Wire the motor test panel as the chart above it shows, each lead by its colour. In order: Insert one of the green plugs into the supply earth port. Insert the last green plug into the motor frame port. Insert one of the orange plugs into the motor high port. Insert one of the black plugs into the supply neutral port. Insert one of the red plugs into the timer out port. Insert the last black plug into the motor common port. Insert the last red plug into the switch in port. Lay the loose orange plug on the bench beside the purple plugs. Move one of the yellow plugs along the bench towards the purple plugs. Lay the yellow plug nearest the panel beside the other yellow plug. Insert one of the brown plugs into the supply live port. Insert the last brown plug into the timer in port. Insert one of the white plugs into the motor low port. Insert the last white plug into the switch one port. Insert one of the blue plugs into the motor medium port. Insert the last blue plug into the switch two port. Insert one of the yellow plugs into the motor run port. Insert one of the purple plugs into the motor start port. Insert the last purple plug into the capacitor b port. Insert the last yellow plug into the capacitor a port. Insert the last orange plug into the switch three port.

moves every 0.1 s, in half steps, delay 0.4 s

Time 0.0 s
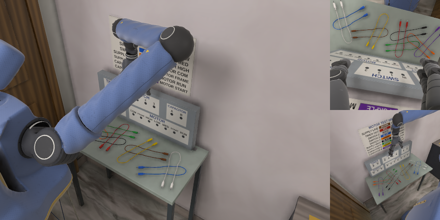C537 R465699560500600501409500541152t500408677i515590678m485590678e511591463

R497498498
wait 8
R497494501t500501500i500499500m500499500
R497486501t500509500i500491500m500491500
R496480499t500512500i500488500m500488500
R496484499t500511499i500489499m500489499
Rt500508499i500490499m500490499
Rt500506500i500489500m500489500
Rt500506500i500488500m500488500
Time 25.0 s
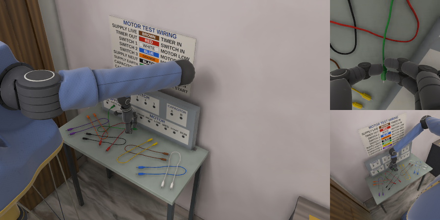C537 R458783572512598516514483597002t500485659i515507660m485513661e521641503

R497494498500496500500m500492496
R498490496498488499500t500509495e503488499
R499486494496478499500i500494497m500491496e502482501
R500480493494466498500t500510494i500493496e506480495
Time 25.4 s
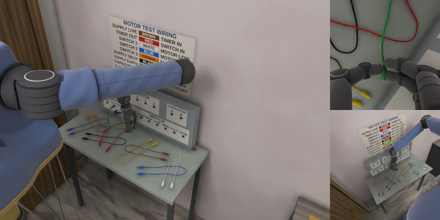C537 R458783572512598515514483598002t500485659i515506660m485513661e521640503

R501474491494454498500m500490495e508472491
R501468491492444497500e509462494
R501464488491438496500t500511493i500492495m500489494e508460496
R499462487490436493500e504458501
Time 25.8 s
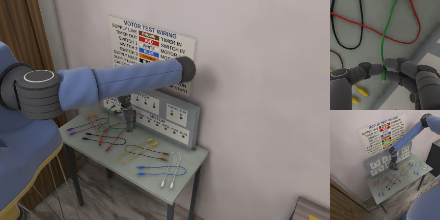C537 R458781571510598515501485599002t500485659i515505660m485513661e521638504

R501462488493436493500t500512493i500491495m500488494e502456501
R502466489493436493500
R505474496493444493500t500513492i500491494
R511492512495458494500t500514491i500490494m500487493
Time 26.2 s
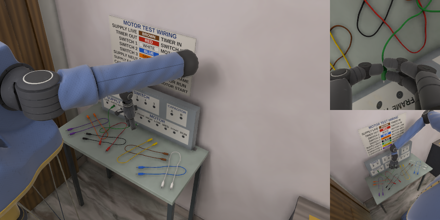C537 R459773569507599512453493588001t500485659i515505660m485513661e523627503

R517508524498474496500
R518514527e496504509
R513514521500498500500t500516490i500490493m500486492
R505506511
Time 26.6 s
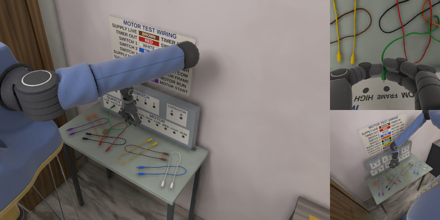C537 R461769569508599511421499561001t500485659i515504660m485512661e523621504

hold
R497496498501500498500t500517489i500488492m500484491
hold
hold
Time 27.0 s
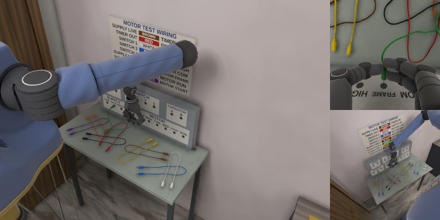C537 R464772574507599511418500557000t500485659i515504660m485513661e521621505

R501496506503500499500t500518488i500487492m500483491
R505496511504500498500
R505498511t500519487i500487491m500482490
R503502509501500498500
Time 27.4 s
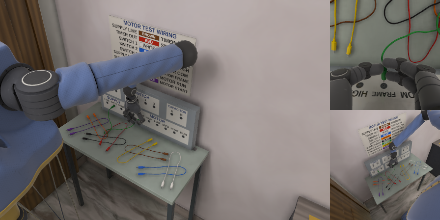C537 R464772573508599511418500557000t500485659i515504660m485513661e521621505

R503504509t500520486i500486490m500481489
R503504509e506524492
R503500509t500521485i500485490e510530485
R508498510e505526489
